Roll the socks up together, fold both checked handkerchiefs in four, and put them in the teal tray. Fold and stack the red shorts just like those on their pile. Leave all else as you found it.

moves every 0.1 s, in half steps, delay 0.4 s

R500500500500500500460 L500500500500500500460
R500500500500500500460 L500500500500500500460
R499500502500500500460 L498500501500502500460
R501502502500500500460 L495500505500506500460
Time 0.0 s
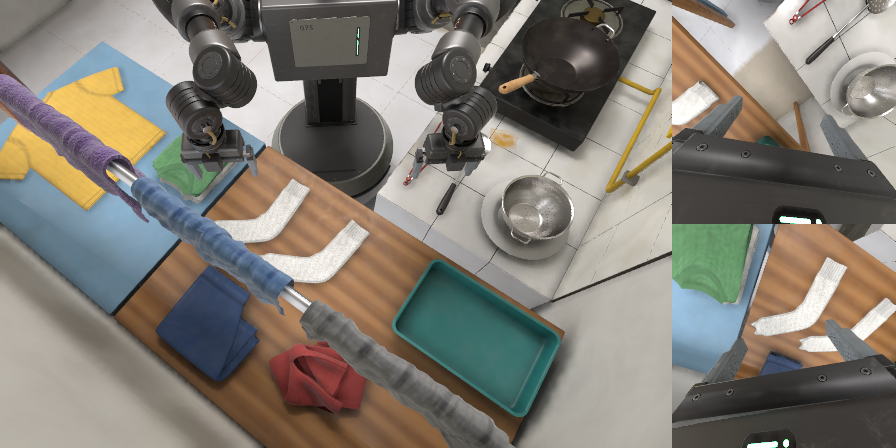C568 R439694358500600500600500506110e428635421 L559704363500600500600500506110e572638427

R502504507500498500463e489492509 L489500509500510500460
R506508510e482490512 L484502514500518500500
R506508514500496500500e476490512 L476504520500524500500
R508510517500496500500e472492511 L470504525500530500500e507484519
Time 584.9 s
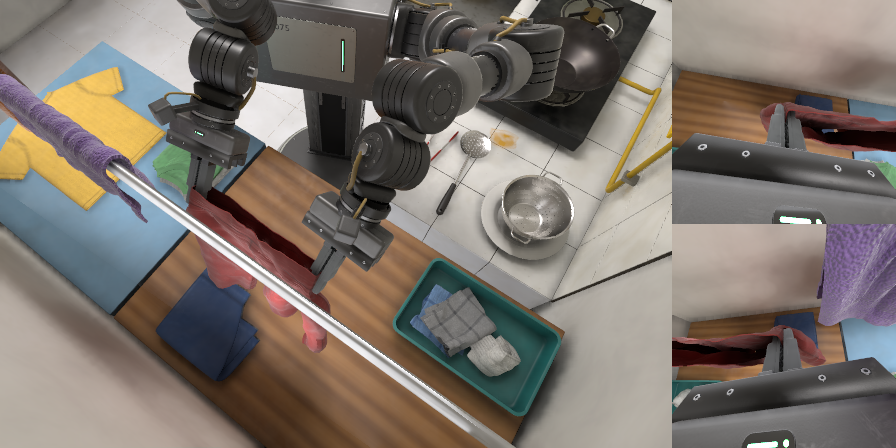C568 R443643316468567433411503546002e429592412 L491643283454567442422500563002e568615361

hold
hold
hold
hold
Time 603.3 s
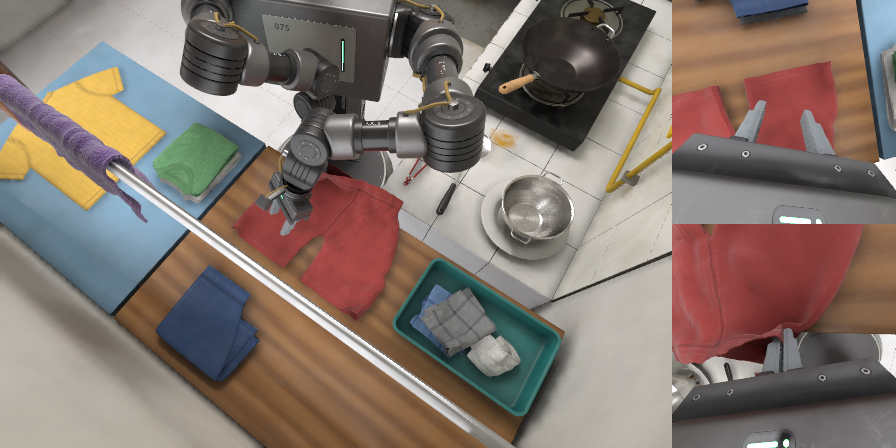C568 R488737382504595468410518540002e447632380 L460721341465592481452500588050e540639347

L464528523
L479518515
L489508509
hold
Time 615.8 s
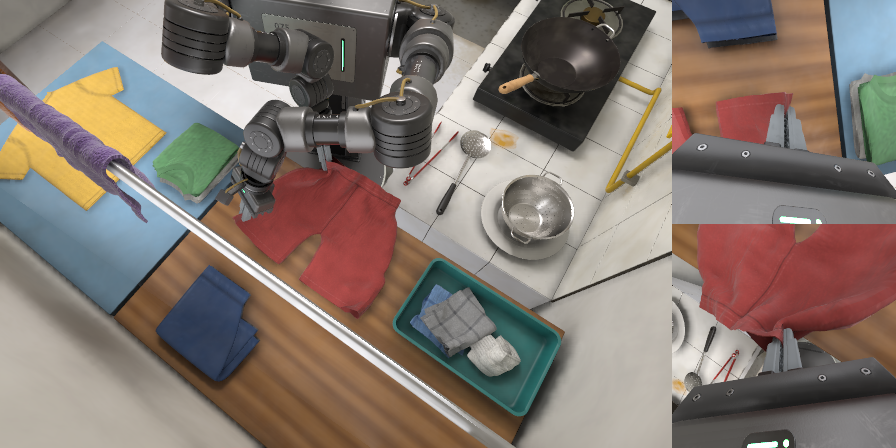C568 R494723379515591462403507478002e440623383 L445718343465592481446497584003e528639349

R525480486491464504500 L537468471502496501500
R527482485491464504500 L538470467502496501500
R529484485490462506500 L541474466502494501500
R531486486490464506500 L543476466502494501500e543484504
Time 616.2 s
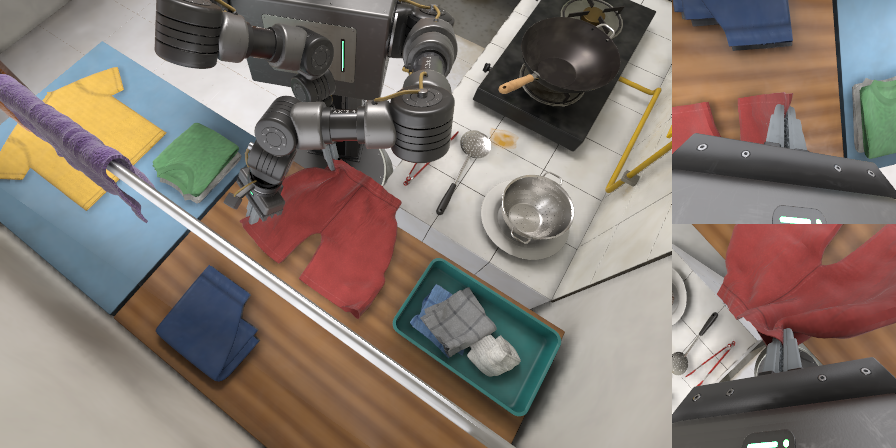C568 R498719377520590461409502458002e439621384 L451711338465592481443496582003e534636349

R532486484490464506500 L545478467
R530488483488464505500 L545482465502496501500
R530490483488464505500 L546486463502496501500
R532494484488464505500 L548490462502494501500
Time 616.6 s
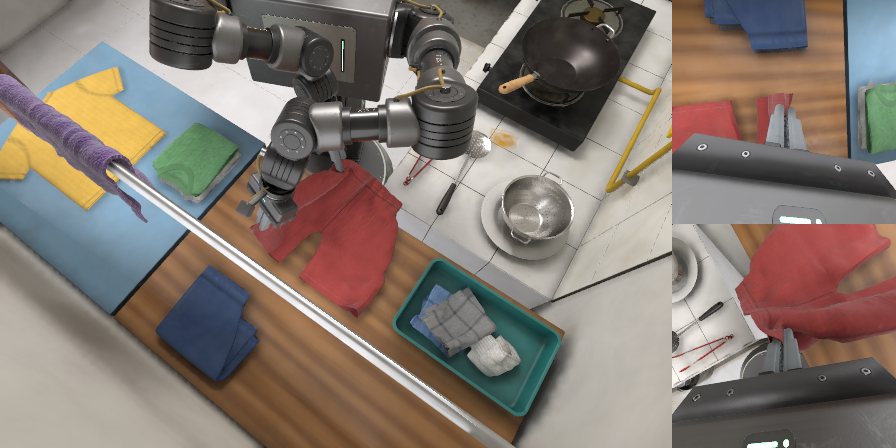C568 R504716374527588461425494435002e436622384 L460705331465592481440494580003e544633349

R532496482488464505500 L548492464502494501500
R532498482488464505500e504508495 L547496466
R532498484486466504500 L546498463502496501500
R532500484486466506500 L546502463502494499500
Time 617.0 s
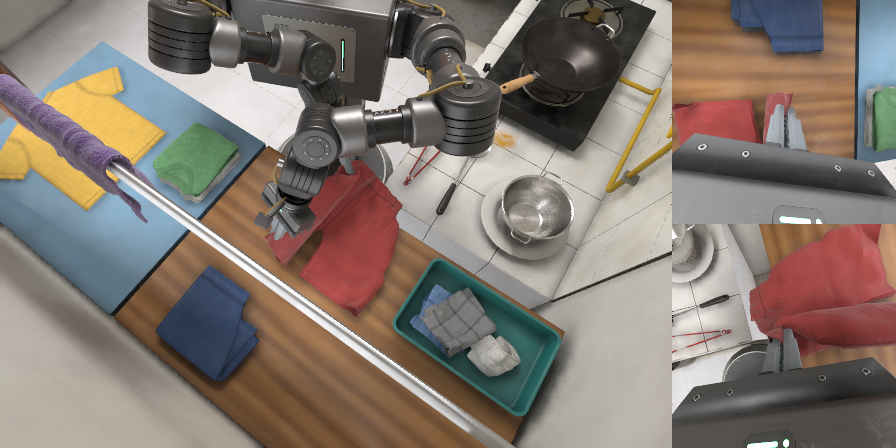C568 R510714370533586462443487419002e436623382 L469702324466592481438493578003e553632349

R531504486484466506500 L545506465502494499500
R531506486483466508500 L545510465502496501500
R529506485483468508500 L545512467502496501500
R529508485483468510500 L545514467502494501500
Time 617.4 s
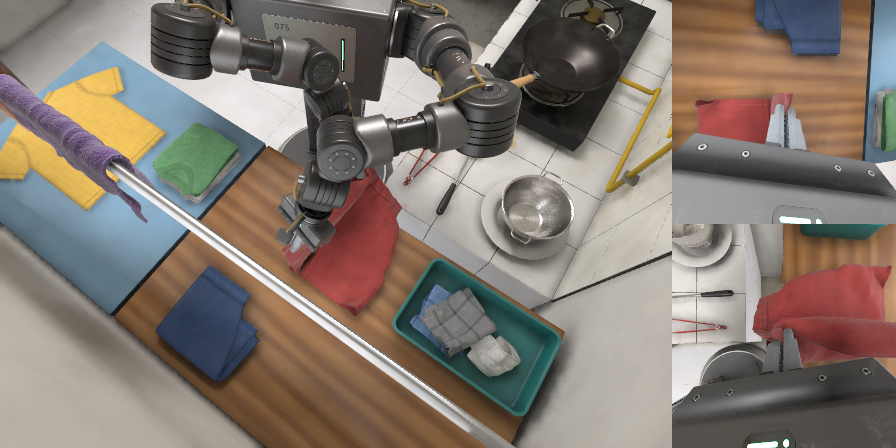C568 R516714367539584463464477410002e437625381 L478702317466592481436492576003e560633349

R529510485481468509500 L542518468
R527512487480468511500 L540520470500496500500
R527514487482470512500 L537524471500496500500
R526516489482470512500 L535526471502494501500
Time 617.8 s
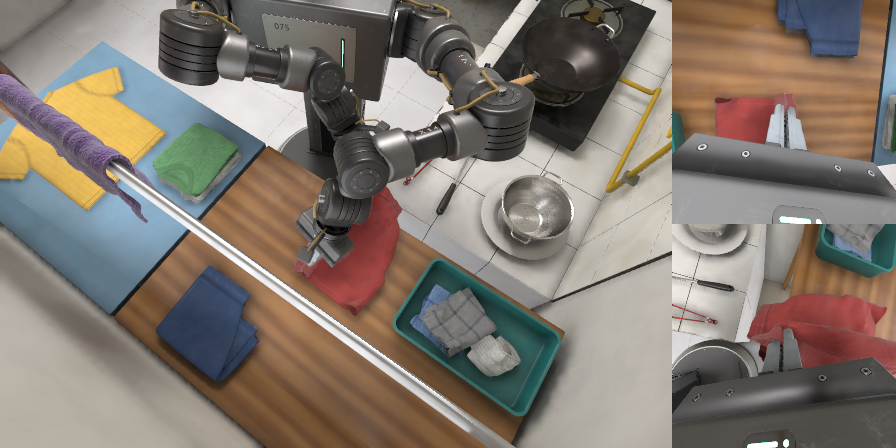C568 R521715364542583463483467407002e439627381 L485704311466592482434491574003e564635349

R524518490482468512500 L533528472502494501500
R522518490482468513500 L532530474502496501500
R520520489484468514500e521518498 L530532475499496502500
R521520491484470514500e515530492 L529536479501496502500
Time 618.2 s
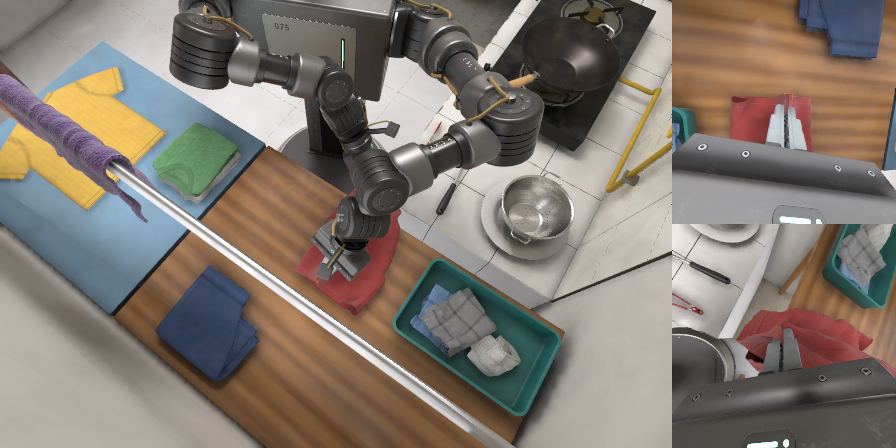C568 R527718361544581461508453412002e444629381 L494709304467593481431490572003e570639348

R519522493484470514500e508540486 L526538480502494501500e511520497
R516524494484468514500e507544483 L522540479502494501500e507520496
R514526496484468514500e505544483 L518542482e507522496
R513526498484468514500e504544485 L516544486500496500500
